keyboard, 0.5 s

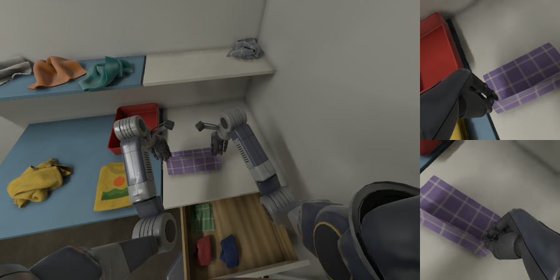R 21 590 383, -9 92 -39, -16 37 91, 0, tips 15 48 122, 22 53 126, 1 51 125, -13 47 122, -28 49 109. L -178 572 350, 27 91 -32, 17 -37 -91, 0, tips 15 -54 120, 23 -56 127, 4 -40 121, -12 -47 122, -28 -49 110. Base. Head -10 52. Camera 1441, 0 79 61, 100 0 0

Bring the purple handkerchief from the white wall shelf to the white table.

R> f18 w3 k1 L> a1 f19 w4 k1
